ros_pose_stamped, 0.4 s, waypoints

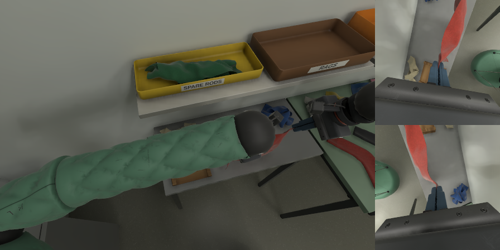R 625 -179 261, 30 24 -92, 95 -5 30, 1. L 618 21 260, 32 -22 -92, -95 -10 -30, 2. Base. Camera 417 211 748, 52 -9 -85, -21 -98 -3
right_pose: {position: {x: 0.6252, y: -0.1792, z: 0.2612}, orientation: {x: 0.697, y: 0.690, z: 0.196, w: 0.022}}
right_gripper: {position: 0.0015}
left_pose: {position: {x: 0.6183, y: 0.0213, z: 0.2602}, orientation: {x: -0.716, y: 0.669, z: -0.197, w: 0.028}}
left_gripper: {position: 0.0018}
base: {forward: 0.0000, left: 0.0000, turn_left: 0.000}

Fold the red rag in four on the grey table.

right_pose: {position: {x: 0.6171, y: -0.1817, z: 0.2525}, orientation: {x: 0.697, y: 0.691, z: 0.188, w: 0.025}}
right_gripper: {position: 0.0000}
left_pose: {position: {x: 0.6104, y: 0.0231, z: 0.2528}, orientation: {x: -0.717, y: 0.670, z: -0.191, w: 0.029}}
left_gripper: {position: 0.0000}
base: {forward: -0.0001, left: 0.0000, turn_left: 0.000}
